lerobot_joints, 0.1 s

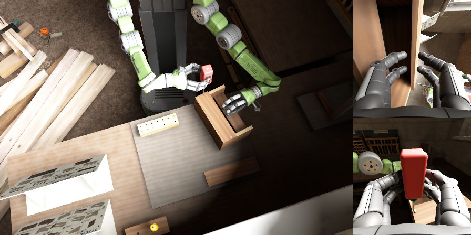R joints -19 -4 58 59 111 -104 56, 452 193 1141, -19 97 -16, 98 19 0, 35, tips 18 -23 145, 18 28 147, -18 28 146, -18 -23 144. L joints 43 8 51 21 120 -130 123, 542 310 962, 43 -87 -24, 11 -21 97, 23, tips 18 19 147, 18 -19 146, -18 -19 147, -18 19 146. Torso joints 750. Base. Camera 1091 74 2208, -38 -1 -92, 2 100 -2
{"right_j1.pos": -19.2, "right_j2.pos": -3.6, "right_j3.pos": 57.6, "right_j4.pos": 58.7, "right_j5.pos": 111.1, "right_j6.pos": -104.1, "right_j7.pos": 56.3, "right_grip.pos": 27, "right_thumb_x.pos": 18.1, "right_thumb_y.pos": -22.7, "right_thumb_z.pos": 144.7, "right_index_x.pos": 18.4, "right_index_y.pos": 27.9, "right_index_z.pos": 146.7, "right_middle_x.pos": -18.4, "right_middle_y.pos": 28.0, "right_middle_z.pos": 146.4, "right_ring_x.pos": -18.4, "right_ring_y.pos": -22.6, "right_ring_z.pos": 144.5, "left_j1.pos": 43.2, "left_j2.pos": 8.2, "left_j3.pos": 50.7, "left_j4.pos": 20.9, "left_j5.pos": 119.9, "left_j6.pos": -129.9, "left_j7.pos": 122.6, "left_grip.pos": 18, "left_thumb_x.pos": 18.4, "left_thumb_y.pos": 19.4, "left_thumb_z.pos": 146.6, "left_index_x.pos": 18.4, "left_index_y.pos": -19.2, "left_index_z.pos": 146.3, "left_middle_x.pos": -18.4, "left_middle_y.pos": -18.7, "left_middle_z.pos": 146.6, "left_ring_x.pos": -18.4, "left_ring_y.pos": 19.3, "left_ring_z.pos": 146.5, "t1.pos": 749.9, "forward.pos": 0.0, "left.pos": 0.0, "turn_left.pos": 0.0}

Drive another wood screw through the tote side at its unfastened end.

{"right_j1.pos": -19.2, "right_j2.pos": -3.9, "right_j3.pos": 57.4, "right_j4.pos": 58.8, "right_j5.pos": 111.1, "right_j6.pos": -104.1, "right_j7.pos": 56.0, "right_grip.pos": 16, "right_thumb_x.pos": 18.8, "right_thumb_y.pos": 14.1, "right_thumb_z.pos": 123.8, "right_index_x.pos": 18.4, "right_index_y.pos": -26.8, "right_index_z.pos": 110.8, "right_middle_x.pos": -18.4, "right_middle_y.pos": -25.7, "right_middle_z.pos": 111.6, "right_ring_x.pos": -18.4, "right_ring_y.pos": 25.8, "right_ring_z.pos": 114.1, "left_j1.pos": 43.2, "left_j2.pos": 8.2, "left_j3.pos": 50.8, "left_j4.pos": 20.9, "left_j5.pos": 119.9, "left_j6.pos": -130.0, "left_j7.pos": 122.6, "left_grip.pos": 18, "left_thumb_x.pos": 18.4, "left_thumb_y.pos": 19.3, "left_thumb_z.pos": 146.4, "left_index_x.pos": 18.4, "left_index_y.pos": -19.9, "left_index_z.pos": 146.2, "left_middle_x.pos": -18.4, "left_middle_y.pos": -19.4, "left_middle_z.pos": 146.6, "left_ring_x.pos": -18.4, "left_ring_y.pos": 19.8, "left_ring_z.pos": 146.4, "t1.pos": 750.0, "forward.pos": 0.0, "left.pos": -0.1, "turn_left.pos": 0.0}
